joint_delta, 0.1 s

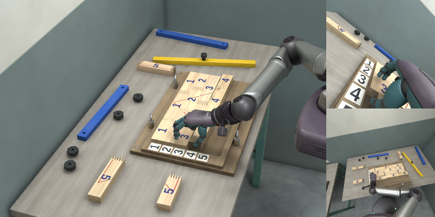R joints 48 107 68 126 6 -72 -93, 499 142 50, 33 6 -94, 93 16 34, 52, tips 15 13 125, 24 80 125, 6 80 125, -10 40 66, -21 39 60. Torso joints 785. Base. Camera -111 1334 1148, 41 -70 -59, -87 -49 -2

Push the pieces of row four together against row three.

R507480520519528494493501t498500499i500500500m500500500r500500499l500500500 B500500500
